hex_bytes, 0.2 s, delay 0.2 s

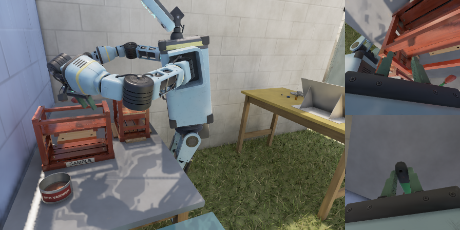R -578 381 1493, 5 98 18, 85 6 -53, 26. L -351 302 823, 19 88 44, -92 1 38, 42. Base. Camera 1402, 1 37 93, 100 -4 0

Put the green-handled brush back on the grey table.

76A7AAA2D7D2667ACAFFF8008008008008008009EB800800800
